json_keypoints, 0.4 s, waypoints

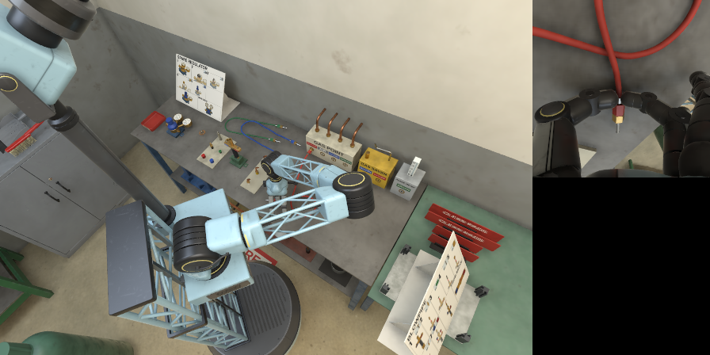R 386 306 14, -5 -14 -99, -39 -91 15, 2, tips 0 -16 159, 30 102 172, 0 9 161, -30 101 173. Base. Camera 278 -404 1344, 6 55 -84, 94 -32 -15
{"arm": {"points": [392.1, 322.2, 132.8, 390.0, 315.7, 12.5, 381.3, 295.4, 15.8], "thumb": [0.0, -16.2, 158.6], "index": [30.3, 102.5, 172.3], "middle": [0.0, 9.4, 161.1], "ring": [-30.3, 101.5, 172.8]}, "base": [0.0, 0.0, 0.000]}

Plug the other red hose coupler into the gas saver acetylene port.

{"arm": {"points": [380.1, 317.7, 166.2, 378.4, 310.0, 46.1, 372.6, 291.1, 49.0], "thumb": [0.0, 3.8, 145.6], "index": [30.3, 99.0, 174.3], "middle": [0.0, -21.5, 137.2], "ring": [-30.3, 99.1, 174.4]}}
